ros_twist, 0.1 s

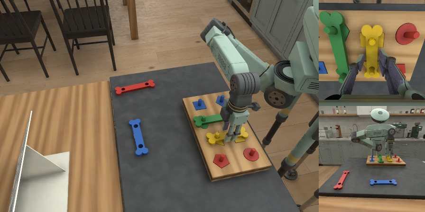R 427 222 74, 0 0 -100, -42 91 0, 40. Base. Camera 555 788 822, 15 -64 -75, -98 -22 -1

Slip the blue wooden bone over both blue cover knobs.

twist: {linear: {x: 0.121, y: 0.020, z: 0.081}, angular: {x: -0.03, y: -0.02, z: -0.64}}
gripper: {position: 0.040}
cmd_vel: {linear: {x: 0.000, y: 0.000}, angular: {z: 0.00}}
